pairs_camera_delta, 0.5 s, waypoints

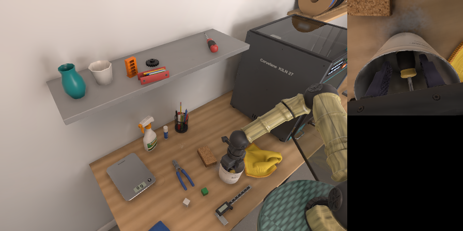R 271 259 969, 2 72 70, 82 -41 40, 49. Camera 916, -1 -72 -70

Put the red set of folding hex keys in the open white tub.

position x=-9 y=-89 z=-72 rotation rx=+0.4 ry=-0.2 rz=-0.3
